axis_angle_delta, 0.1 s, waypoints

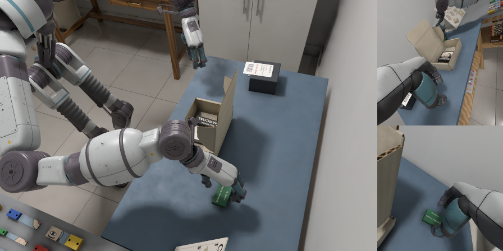R 842 -325 63, 2 -1 -100, 100 -1 2, 67, tips 21 14 153, 30 101 155, 6 101 154. L 561 136 135, 1 0 -100, -73 68 0, 37, tips 22 -29 153, 30 -87 155, 6 -87 154. Base. Camera 973 -712 881, -31 55 -78, 91 40 -8

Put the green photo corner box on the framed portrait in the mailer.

right position: 0.1 0.0 -0.1; rotation: -0.19 0.98 -0.10 0.1; gripper: 6.6; thumb: 0.0 0.0 0.0; index: 0.0 0.0 0.0; middle: -0.1 0.0 0.0
left position: 0.2 -0.1 -0.1; rotation: 0.69 0.06 -0.73 0.5; gripper: 3.7; thumb: 0.0 0.0 0.0; index: 0.0 0.0 0.0; middle: 0.1 0.0 0.0
base: 0.0 0.0 0.0
